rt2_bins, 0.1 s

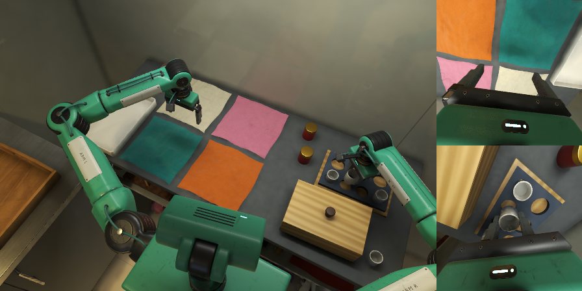R 648 -249 94, 0 0 -100, 71 71 0, 41. L 545 385 186, 0 0 -100, 0 100 0, 110. Base. Camera -57 -93 1132, 48 27 -84, 48 -88 -1

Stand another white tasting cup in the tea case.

0 128 128 123 128 128 128 174 128 128 128 128 128 128 0 128 128 128
